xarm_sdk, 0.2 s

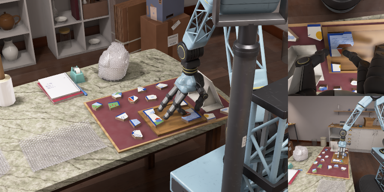R 533 -156 802, -1 -3 -100, 25 97 -3, 43, tips 0 -35 176, 30 122 159, 0 32 178, -30 123 158. Base. Camera -690 913 1878, 70 -48 -53, -57 -82 -2
arm.set_servo_cartesian([533.4, -155.7, 802.4, -178.5, -0.1, 165.4])
arm.set_gripper_position(239)
arm.move_thumb(0.0, -34.6, 175.9)
arm.move_index(30.3, 122.3, 159.2)
arm.move_middle(0.0, 31.5, 178.2)
arm.move_ring(-30.3, 123.3, 157.9)
base.move(0.0, 0.0, 0.0)

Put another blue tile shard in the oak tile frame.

arm.set_servo_cartesian([533.5, -155.7, 807.3, -178.5, -0.1, 165.4])
arm.set_gripper_position(255)
arm.move_thumb(0.0, -35.2, 175.8)
arm.move_index(30.3, 124.6, 156.9)
arm.move_middle(0.0, 33.5, 178.1)
arm.move_ring(-30.3, 124.5, 157.0)
